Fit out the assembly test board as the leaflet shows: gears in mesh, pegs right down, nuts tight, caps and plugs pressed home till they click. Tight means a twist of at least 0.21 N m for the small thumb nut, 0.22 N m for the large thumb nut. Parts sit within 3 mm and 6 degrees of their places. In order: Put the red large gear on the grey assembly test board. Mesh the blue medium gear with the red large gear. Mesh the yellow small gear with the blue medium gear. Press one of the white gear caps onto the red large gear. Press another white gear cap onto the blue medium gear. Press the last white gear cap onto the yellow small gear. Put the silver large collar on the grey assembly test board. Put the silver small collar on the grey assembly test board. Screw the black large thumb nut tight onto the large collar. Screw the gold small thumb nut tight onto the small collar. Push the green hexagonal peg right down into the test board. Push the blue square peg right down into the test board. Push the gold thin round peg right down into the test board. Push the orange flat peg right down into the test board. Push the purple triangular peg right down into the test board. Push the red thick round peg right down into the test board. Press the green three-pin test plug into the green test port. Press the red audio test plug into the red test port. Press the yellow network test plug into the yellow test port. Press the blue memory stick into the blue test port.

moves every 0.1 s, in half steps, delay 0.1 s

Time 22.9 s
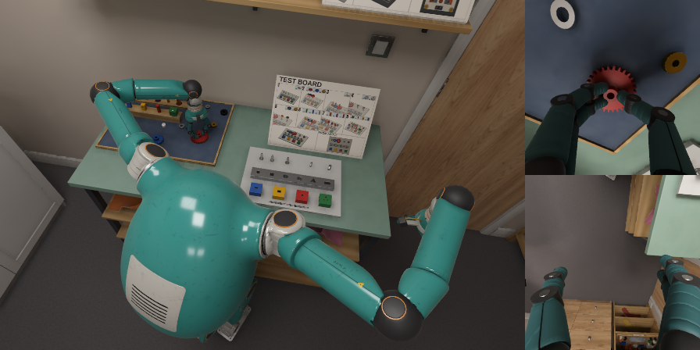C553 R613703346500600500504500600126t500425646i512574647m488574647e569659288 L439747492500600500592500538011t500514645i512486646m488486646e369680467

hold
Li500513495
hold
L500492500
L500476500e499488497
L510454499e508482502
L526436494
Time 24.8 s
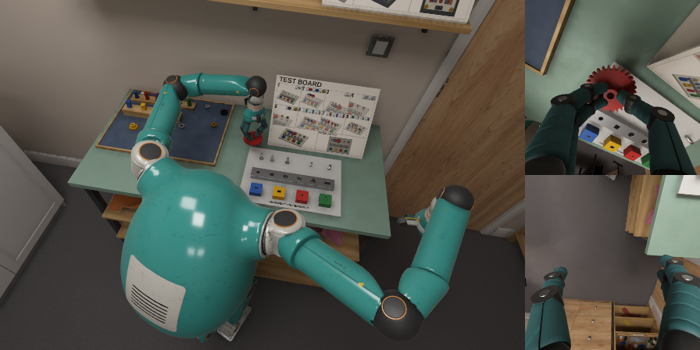C553 R613703346500600500504500600126t500425646i512574647m488574647e569659288 L505726471499600500592501539011t500514645i512486646m488486646e437682482

L610508457
L606514460
L591522467
L567528477501500498500
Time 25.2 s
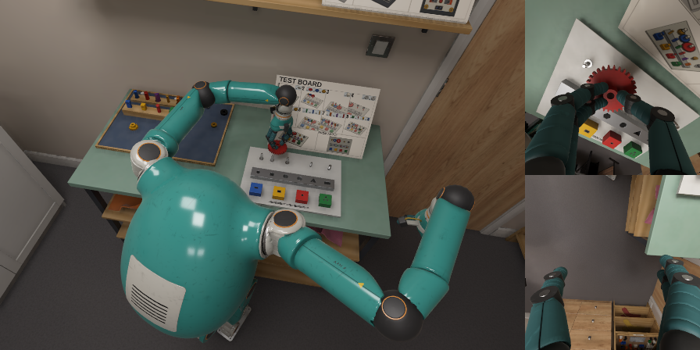C553 R613703346500600500504500600126t500425646i512574647m488574647e569659288 L527728463499600499592502540011t500514645i512486646m488486646e455683476

L539526487
L516520495
L504514500
hold
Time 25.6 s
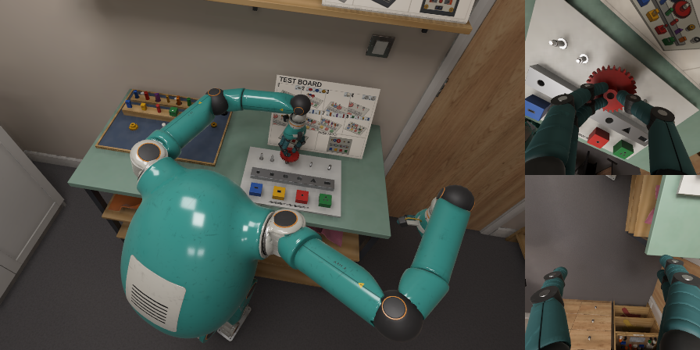C553 R613703346500600500504500600126t500425646i512574647m488574647e569659288 L537734459499600499592502540011t500514645i512486646m488486646e464685471

L498502499
hold
hold
hold
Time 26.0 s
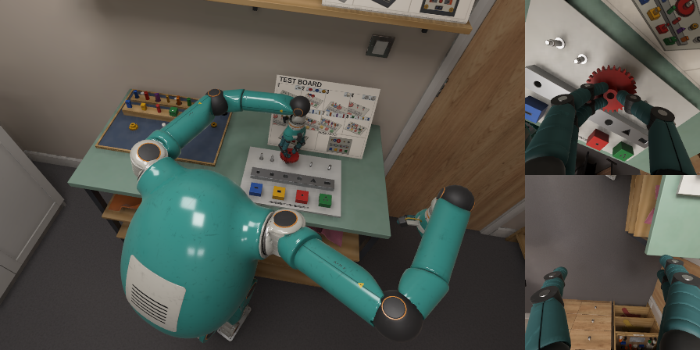C553 R613703346500600500504500600126t500425646i512574647m488574647e569659288 L537735459499600499592501540011t500514645i512486646m488486646e464686471

L499504502500498500500
L496508503501496498500
L495508502503496499500
L495508502503496499500
L497508501
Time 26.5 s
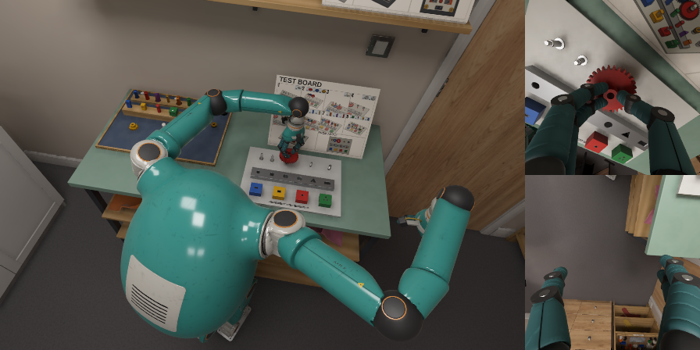C553 R613703346500600500504500600126t500425646i512574647m488574647e569659288 L536736460500600500591500542011t500514645i512486646m488486646e463686471

L499508502
L500512500
L500514500
hold
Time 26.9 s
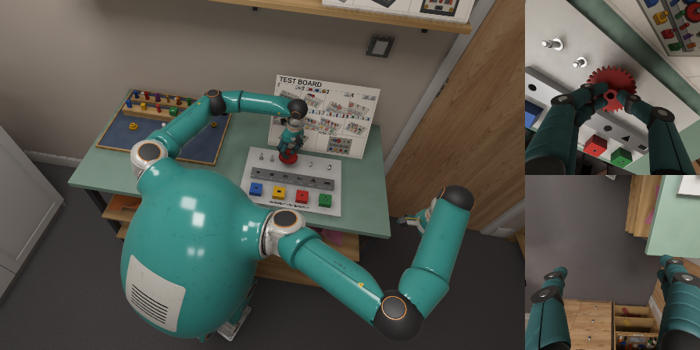C553 R613703346500600500504500600126t500425646i512574647m488574647e569659288 L536739460500600501590500543011t500514645i512486646m488486646e462688472

L500502500
hold
hold
L500508500
L500516500
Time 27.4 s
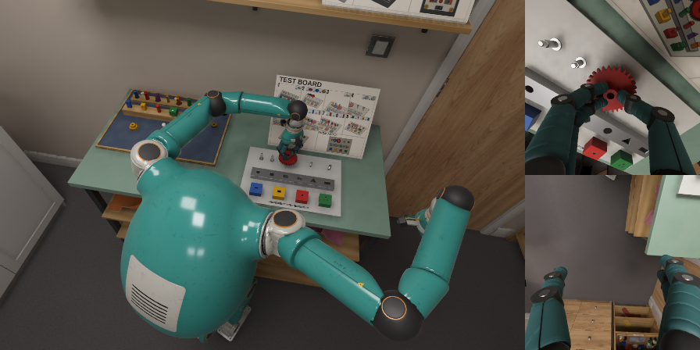C553 R613703346500600500504500600126t500425646i512574647m488574647e569659288 L536739460500600501590500543011t500514645i512486646m488486646e462688472

L500520500
L500520500
L500520500
L500518500
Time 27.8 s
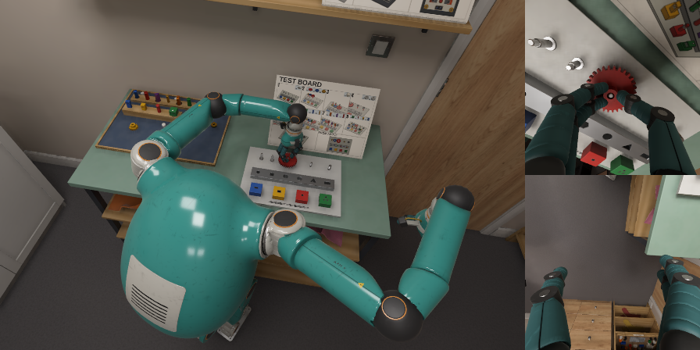C553 R613703346500600500504500600126t500425646i512574647m488574647e569659288 L536743460500600501590500543011t500514645i512486646m488486646e462690472

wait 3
L499500502
hold
hold
Lt500492497i500506498m500507498
Lt500501500i500501500m500501500
Lt500501500i500499500m500499500
L500502500t500502500i500497500m500497500
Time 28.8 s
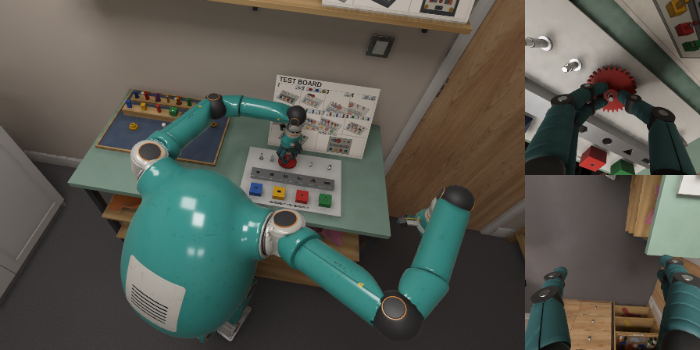C553 R613703346500600500504500600126t500425646i512574647m488574647e569659288 L536745460500600501590500543014t500516645i512485646m488485647e462691472

Lt500503500i500496500m500496500
Lt500506500i500493500m500493500
Lt500508500m500492500
Lt500507500i500495500m500493500
Lt500506500i500496500m500494500
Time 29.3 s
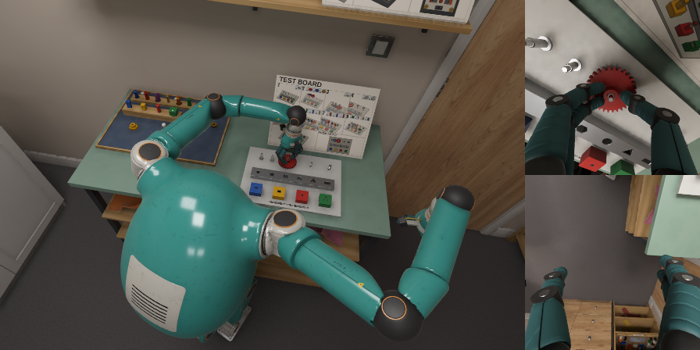C553 R613703346500600500504500600126t500425646i512574647m488574647e569659288 L536745460500600501590499543024t500521645i512480646m488480646e462691472

hold
L500490500t500501501m500499501
L500468500t500495499i500503499m500503499
L480452507t500488497i500509498m500509498
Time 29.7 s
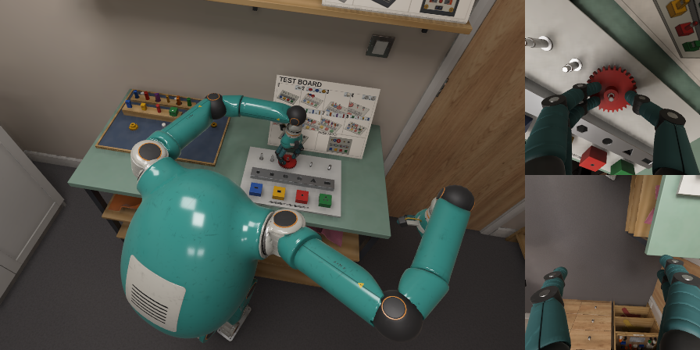C553 R613703346500600500504500600126t500425646i512574647m488574647e569659288 L536745460500600501590500543034t500526645i512476646m488475646e462691472

L445446518t500483494i500513496m500513496
L411454529t500500501i500499501m500500501
L390472538t500508503i500494502m500495502
L379486543i500492503
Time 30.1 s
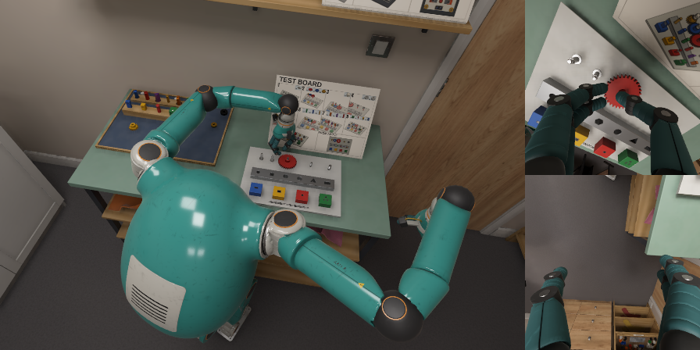C553 R613703346500600500504500600126t500425646i512574647m488574647e569659288 L525734464501600501590499543012t500513642i512485644m488484644e452686478

L380494544
L379498546
L378500548
L378500545e372486496
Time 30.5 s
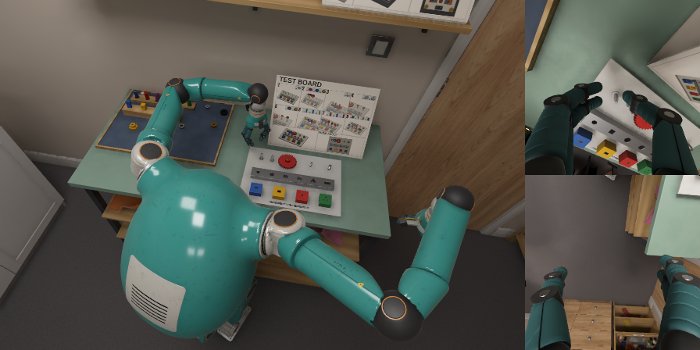C553 R613703346500600500504500600126t500425646i512574647m488574647e569659288 L498732473501600501590499543028t500523645i512478647m488478646e424685484

L378500545
L379500543
L378500540
L376500535
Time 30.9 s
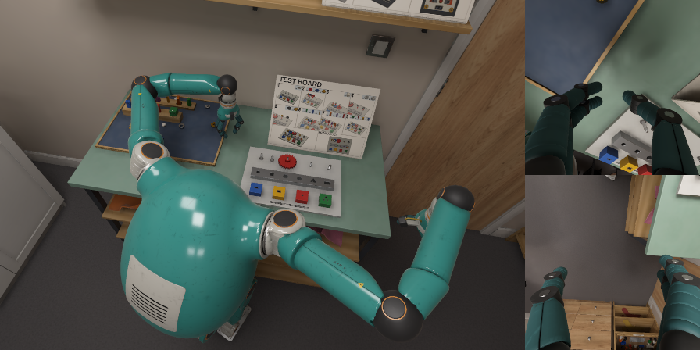C553 R613703346500600500504500600126t500425646i512574647m488574647e569659288 L470732483501600501590499543028t500523645i512478647m488478646e396682481

L375500530
L373500524
L374498518
L372500510
